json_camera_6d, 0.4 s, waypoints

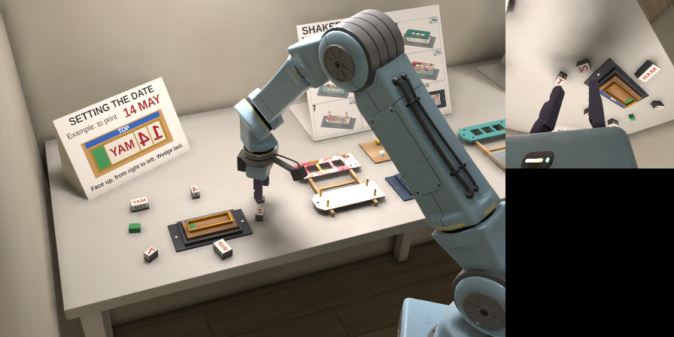R 14 51 1258, 1 81 59, -30 57 -77, 40. Base. Camera 885, 0 -80 -60
{"arm": {"position": [0.014, 0.051, 1.258], "rotation": [0.954, 0.172, -0.246, -0.300, 0.566, -0.768], "gripper": 0.040}, "base": [0.000, 0.000, 0.000]}

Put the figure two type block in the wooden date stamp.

{"arm": {"position": [0.012, 0.084, 1.277], "rotation": [0.983, 0.101, -0.150, -0.181, 0.586, -0.790], "gripper": 0.040}, "base": [0.000, 0.000, 0.000]}
